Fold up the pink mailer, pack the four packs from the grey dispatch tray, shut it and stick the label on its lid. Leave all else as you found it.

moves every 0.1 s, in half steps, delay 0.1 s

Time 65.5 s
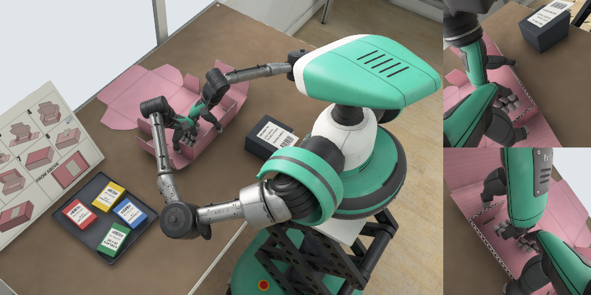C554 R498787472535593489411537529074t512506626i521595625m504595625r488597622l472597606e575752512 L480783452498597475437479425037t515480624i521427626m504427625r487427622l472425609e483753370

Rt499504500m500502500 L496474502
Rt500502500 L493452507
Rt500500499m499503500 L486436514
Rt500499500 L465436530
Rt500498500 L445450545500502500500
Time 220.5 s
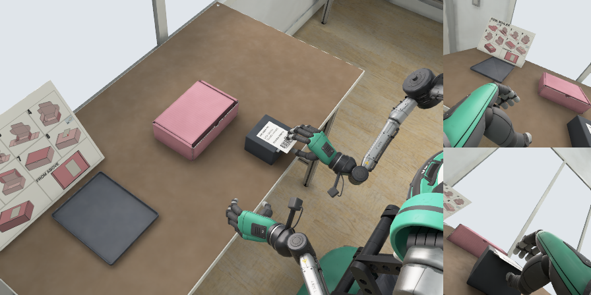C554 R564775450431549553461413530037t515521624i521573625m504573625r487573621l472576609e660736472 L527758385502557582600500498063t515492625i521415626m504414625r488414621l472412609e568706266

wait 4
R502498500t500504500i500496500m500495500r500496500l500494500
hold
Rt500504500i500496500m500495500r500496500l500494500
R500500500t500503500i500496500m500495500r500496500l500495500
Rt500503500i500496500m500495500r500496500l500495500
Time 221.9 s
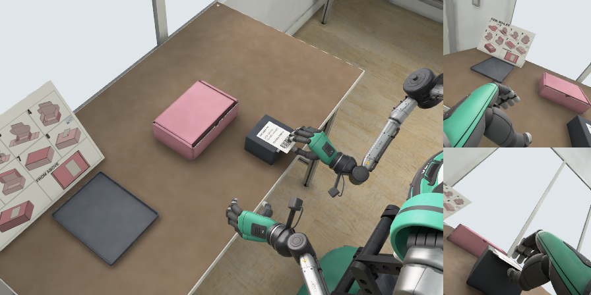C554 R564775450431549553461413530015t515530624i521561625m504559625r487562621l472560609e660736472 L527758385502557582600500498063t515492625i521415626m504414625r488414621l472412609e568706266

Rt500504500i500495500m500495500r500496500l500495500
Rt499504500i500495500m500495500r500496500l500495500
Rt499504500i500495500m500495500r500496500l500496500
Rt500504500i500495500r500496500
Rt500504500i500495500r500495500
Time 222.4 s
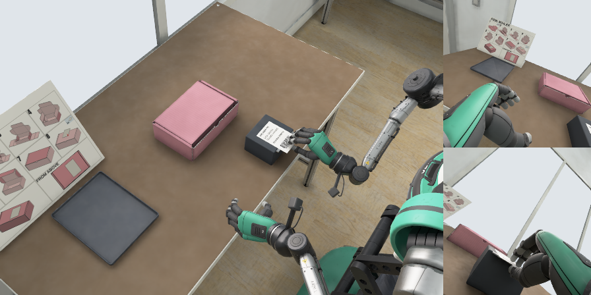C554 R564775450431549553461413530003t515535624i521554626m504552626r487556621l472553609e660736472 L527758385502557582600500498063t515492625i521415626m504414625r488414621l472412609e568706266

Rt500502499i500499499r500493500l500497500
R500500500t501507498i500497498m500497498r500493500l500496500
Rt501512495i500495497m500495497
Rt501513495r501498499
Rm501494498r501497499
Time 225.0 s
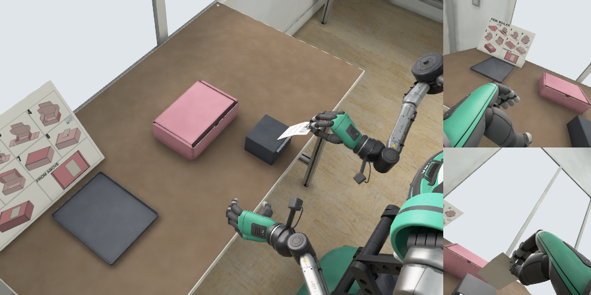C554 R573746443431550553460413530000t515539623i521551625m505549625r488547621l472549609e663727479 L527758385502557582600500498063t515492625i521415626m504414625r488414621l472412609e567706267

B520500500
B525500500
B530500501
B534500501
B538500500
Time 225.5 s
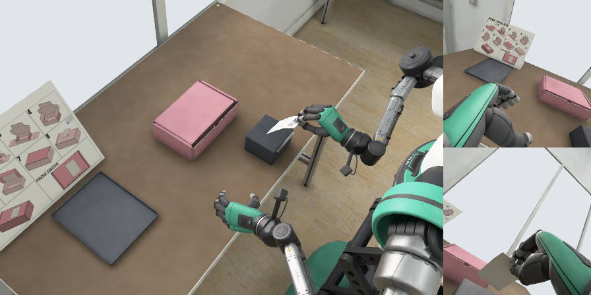C554 R563746451431550552460413530000t515539623i521551625m505549625r488547621l472549609e652727488 L517758393502557582600500498063t515492625i521415626m504414625r488414621l472412609e556706276

B541500500
B543500501
B544500501
B545500500
B544500500
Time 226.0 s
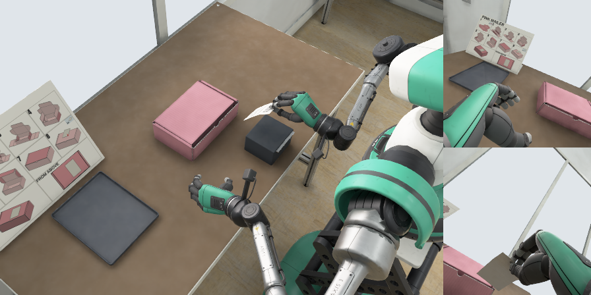C554 R544746465431550552460413530000t515539623i521551625m505549625r488547621l472549609e633727502 L498758406502557582600500498063t515492625i521415626m504414625r488414621l472412609e538706290

B543500501
B541500501
B538499500
B535499500
B531500501
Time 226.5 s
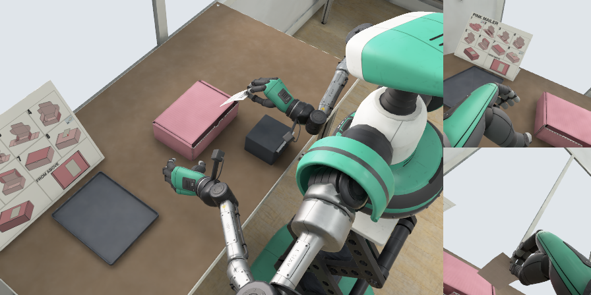C554 R527746478431550552460413530000t515539623i521551625m505549625r488547621l472549609e617727515 L481759420502557582600500498063t515492625i521415626m504414625r488414621l472412609e521706302

B526500501
B520500500
B515500500
B509500500
hold
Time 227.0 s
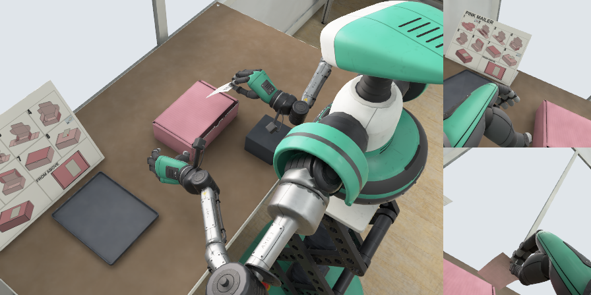C554 R517746485431550552460413530000t515539623i521551625m505549625r488547621l472549609e608726521 L472758426501557582600500498063t515492625i521415626m504414625r488414621l472412609e513706308

hold
hold
hold
hold
R490502501 L494500515493518509500i500501500m500501500r500501500l500502500e485488508
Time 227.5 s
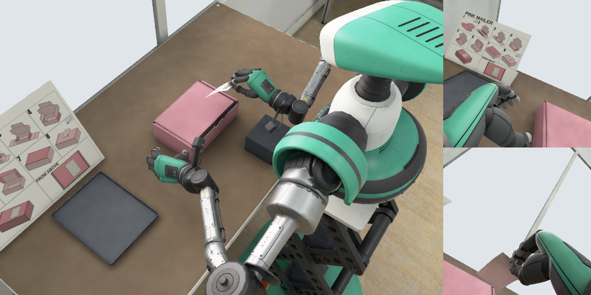C554 R518746485431550552460413530000t515539623i521551625m505549625r488547621l472549609e608727521 L472758426501557582600500498063t515492625i521415626m504414625r488414621l472412609e513706308

R484504500 L491498529486534518500t500494500i500506500m500507500r500507500l500508500e460466523
R480504500502500498500 L490496535482542520500t500489500i500512500m500512500r500512500l500513500e446444537
R480504500 L490498535482542520500t500489500i500511500m500511500r500511500l500506500e443434545
R480504500 L490496535482542520500t500492500i500505500m500506500r500505500l500505500
R480506500502500500500 L492498535482542520500t500497500i500503500m500503500r500502500
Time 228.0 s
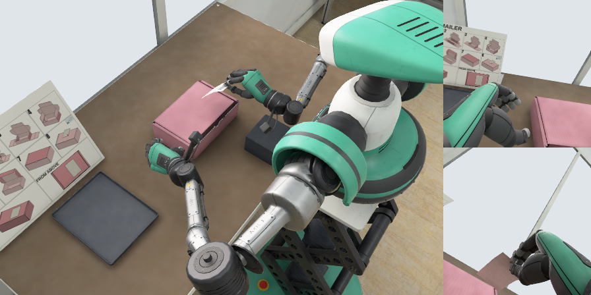C554 R513747485431550553459413529000t515539623i521551625m505549625r488547621l472549609e605727520 L470758434516569571593513466041t515482625i521426626m504426626r488426621l472422609e500692318

R480504498 L492496537482542520500i500502500
R480504498 L492496537482540520500t500495499i500505499m500503499
R482504500500500498500 L490496537482540520500t500499500i499500500m500500499
R482504500502498498500 L492498535484542520500i500499500m500499500
R480504500 L492498537484542520500
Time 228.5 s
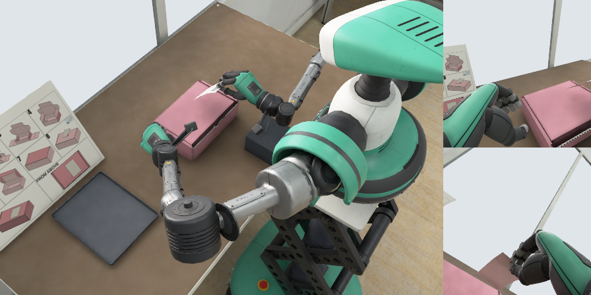C554 R508748485432550553458414528000t515539623i521551625m505549625r488547621l472549609e602728518 L468758443525583550570520431035t515478624i521429625m504428625r488427621l472425609e491679335

R480504498 L494498537482540520500
R480504498 L494496537482540522500
R482504500502500498500t500511497i499494498m500495498 L494498535482542522500
R482504500 L494498537484542520500
R480504498 L494496537484542520500
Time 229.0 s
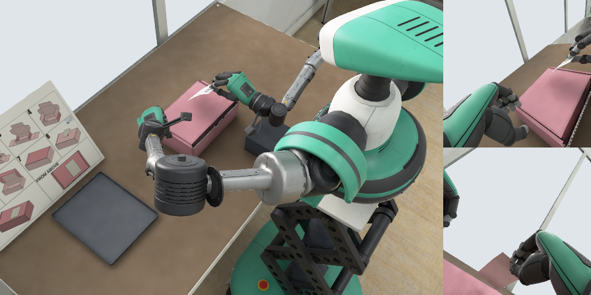C554 R502750485432550554457414527000t515540624i521551625m505549625r488547621l472549609e598729517 L466759451523594526534517407037t515479625i521428625m504427625r488427621l472425609e486672353

R480504498 L496498537482540520500e494488565
R482504500502500498500e483496496 L496498537482540520500
R482504500 L496500537482542520500
R480504500 L496498537484542520500
R480504500502500500500 L498500536484542520500e501508558
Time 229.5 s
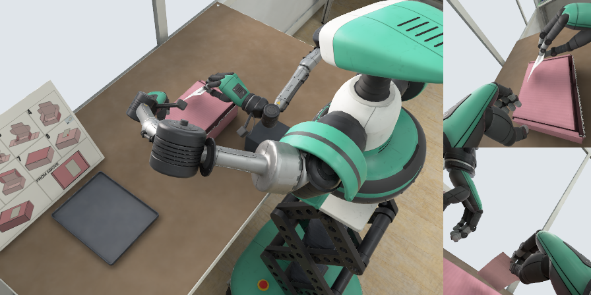C554 R497751485433550554456414526000t515540624i521552625m504550626r488547621l472549609e594729515 L465759460510599503493504400037t515479625i521428625m504427625r488427621l472425609e485670371

R482504498 L500500532484538520500e495526543
L498500520489522513500e494528517
R496498498 L497498506e496514502
Le500500500
L500496498502500500500
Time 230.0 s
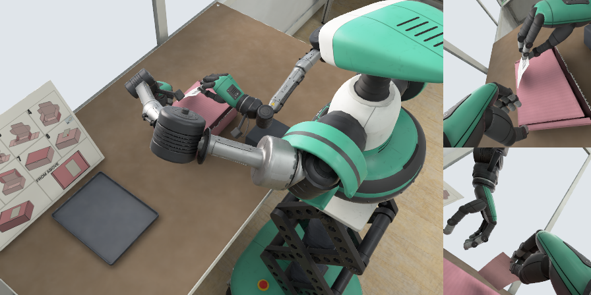C554 R493752485433550555456414525000t515540624i521552625m504550626r488547621l472549609e592729514 L463759465498600493472493404037t515479625i521428625m504427625r488427621l472425609e484674377

hold
hold
hold
hold
L510498446
L520496395
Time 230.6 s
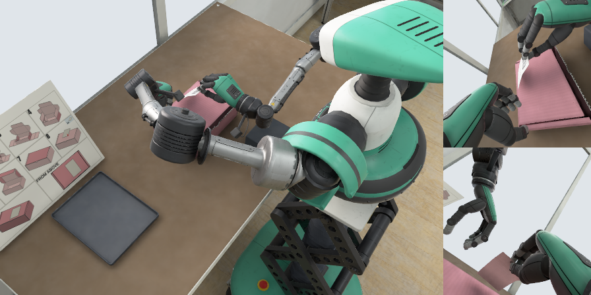C554 R494752485433550555456414525000t515540624i521552625m504550626r488547621l472549609e592729514 L464759465498600493472493404037t515479625i521428625m504427625r488427621l472425609e484673373

L523494370500500500500e512480378
L523496368e520492377
L523496370e530502376
L524496374e540510377
Rt499510496 L522496377e550528375
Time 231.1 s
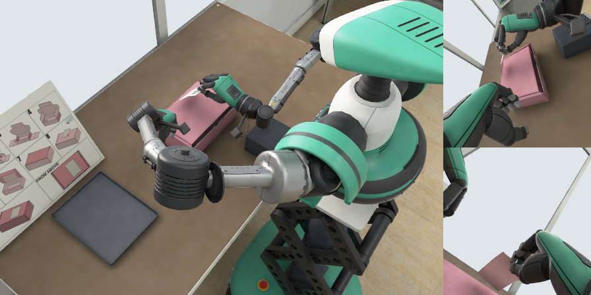C554 R494752485433550554456414525000t515540624i521552625m504550626r488547621l472549609e592729514 L470758431498600494472494404037t515479625i521428625m504427625r488427621l472425609e491671339

L520496381e558548378
L518498409e551560405
L514498444e539562435
L508500463e531582454
L509498473e534626462
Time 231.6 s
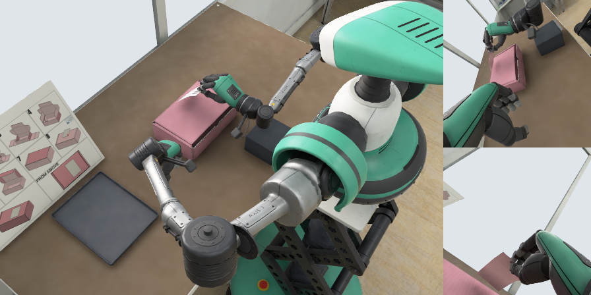C554 R494752485433550555456414525000t515540624i521551625m504549626r488547621l472549609e592729514 L474757408498600495472494404037t515479625i521428625m504427625r488427621l472425609e503689316

L509500471e542660477
L506498465e543630491
L506502463e536578496
L506498465e534550494
L511504440e555560488
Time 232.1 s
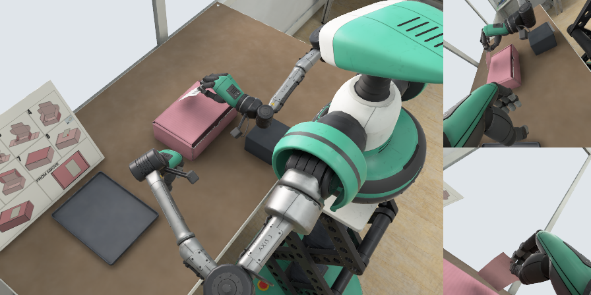C554 R494752485433550555456414525000t515540624i521551625m504549626r488547621l472549609e592729514 L476757400498600494471494404037t515479625i521428625m504427625r488427621l472425609e514718312

L514512410e581564482
L500542448
L480568522
L470564572
L468542586e426478539
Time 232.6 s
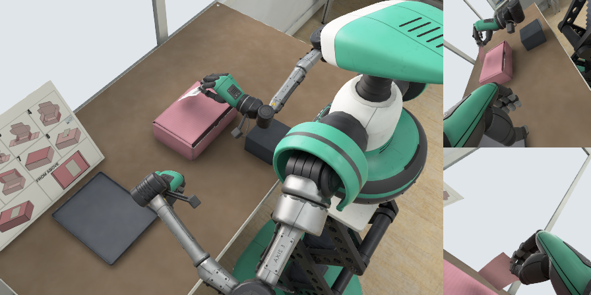C554 R494751485433550555456414525000t515540624i521551625m504549626r488547621l472549609e592729514 L475767393499600494471494404037t515479625i521428625m504427625r488427621l472425609e516723312

L473520592500498502500e438518558
L478494601e449552580
L483472611e451556596
L484460619e450544609
L484462623
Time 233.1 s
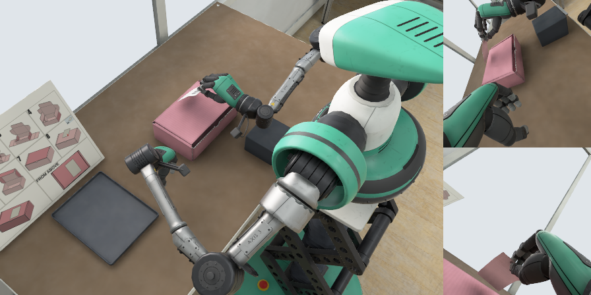C554 R494752485433550555456414525000t515540624i521551625m504549626r488547621l472549609e592729514 L469767420498600493471493404037t515479625i521428625m504427625r488427621l472425609e502733335

L484464625e462528625
L488468624e470516624
L499476625e476504620
L507484626
L513494627502498500500
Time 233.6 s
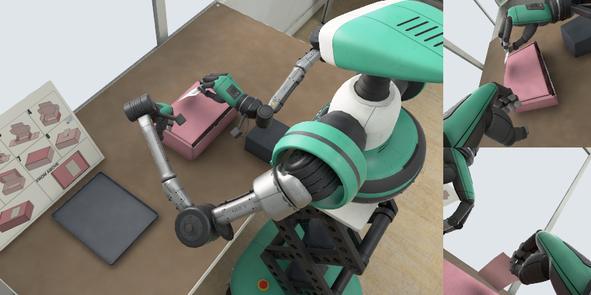C554 R494752485433550555456414525000t515540624i521551625m504549626r488547621l472549609e592729514 L467760454498600493471492405037t515479625i521428625m504427625r488427621l472425609e494736368

L514498615
L508500570
L503498522502500502500
L500500498
L500500496
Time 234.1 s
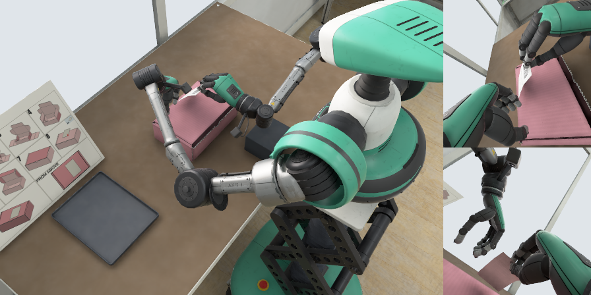C554 R494752485433550555456414525000t515540624i521551625m504549626r488547621l472549609e592729514 L469759473498600493471493404037t515479625i521428625m504427625r488427621l472425609e494733381

hold
hold
L500500502
hold
L500500500
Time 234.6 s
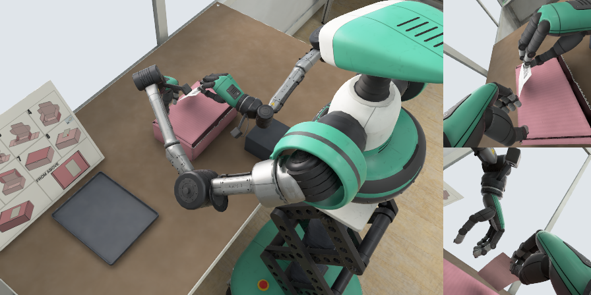C554 R494752485433550555456414525000t515540624i521551625m504549626r488547621l472549609e592729514 L469759473498600493472493404037t515479625i521428625m504427625r488427621l472425609e494733381

hold
hold
R504518502
R506534501
R506530499
R505520495500500498500
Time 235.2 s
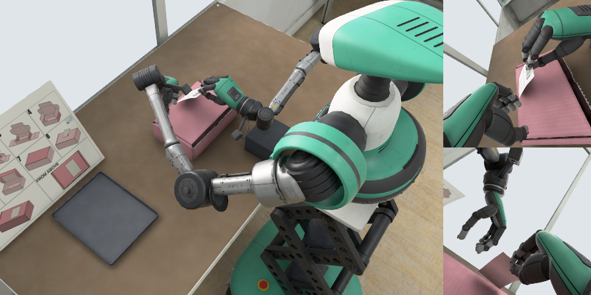C554 R494756485433550555456414525000t515540624i521551625m504549626r488547621l472549609e593731513 L469759473498600493472493404037t515479625i521428625m504427625r488427621l472425609e494733381

R511520491497500494500
R517528488493502491500e502506496 L504502504
R519534488490502487500e502506496 L527512527
R517536488488500485500 L551522554
R513536490490500487500 L564528567
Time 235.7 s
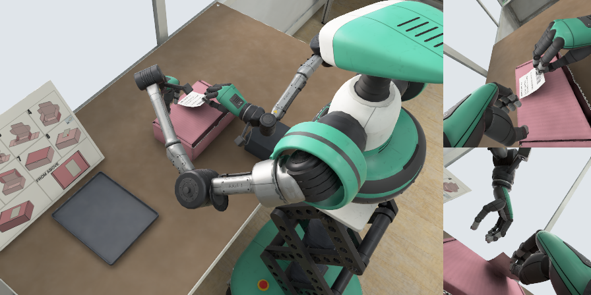C554 R498764482437558552450419530000t515540624i521551625m504549626r488547621l472549609e594733512 L473761477498600493472493404037t515479625i521428625m504427625r488427621l472425609e495735385

R509532495493502489500 L562530565
R505520495m500494496 L544534545
R502506498498500498500 L523536522
L509534505
Rm501495498 L504528500
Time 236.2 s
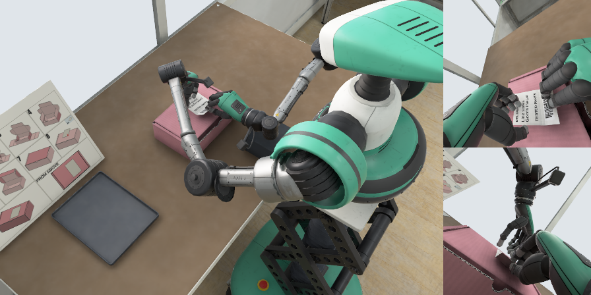C554 R500770481441564549445423534000t515539624i521551625m504549625r488548621l472549609e595735511 L484770488498600493472493404037t515479625i521428625m504427625r488427621l472425609e500737391

L502516498
hold
hold
Li500498501
Rt499506498i500497499m500497499
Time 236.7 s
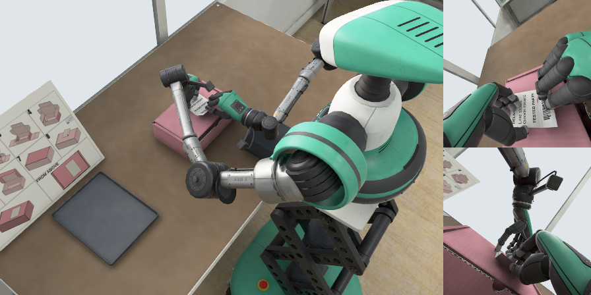C554 R500770481441564550445424534000t515539624i521551625m505549625r488548621l472549609e595735511 L484771489498600495472494404035t515479625i521429625m504428625r488427621l472425609e500738391

Rt501500500i500501500m499500500r500499500 Li500497501
Rt500499500m500501500r500501500l500501500 L500512498
Rt500499500i500502500m500502500r500502500l500502500 Lm501498501
Rt500498500i500503500m501503500r500503500l500503500 Li500496501
R500500500t500497500i500503500m500503500r500504500l500504500
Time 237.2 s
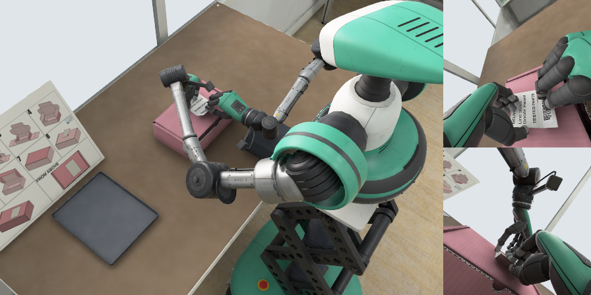C554 R500770481441564549445423534000t515537624i521552625m504550626r488549621l472550609e595735511 L485771489498600495472495404035t515479625i521429625m504428625r488427621l472425609e500738391

Rt500491500i500510500m500512500r500513500l499511500 Li499495501
Rt499487499i500512500l500514500 Lm500497502
Rt499487499m500511500l500510500
Rt498491499r499507500l500508500 Li500494501
Rt498493500l500504500
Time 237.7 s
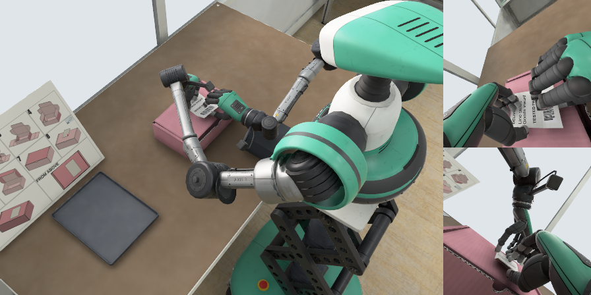C554 R499770481441564550446423534024t516526623i521565625m504564625r488562621l472565609e595735511 L485771489498600495472495404035t515479625i521429625m505428625r488427621l472425609e500738391

Li500494500m499497501
Li500493500m499496501
hold
Rt498495501
hold
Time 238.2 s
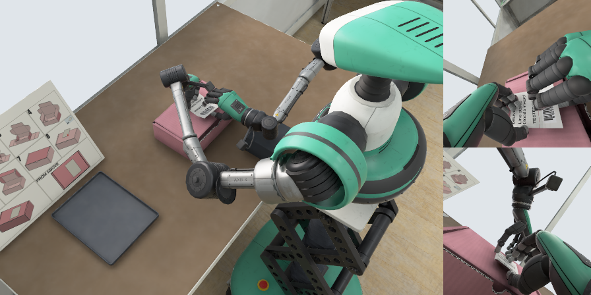C554 R500769481441564550446423534027t515524623i521566625m504566625r487566621l472568609e595735511 L485771489498600495471495404037t515479625i520427625m504428625r488427621l472425609e500738391

Rt498496501 Li501495501
Rt498496501
R509500495
R524496485t498497501
R541490489498496496500t499497501e520490516 Li501496502m499496502
R552482510497486494500t500499501
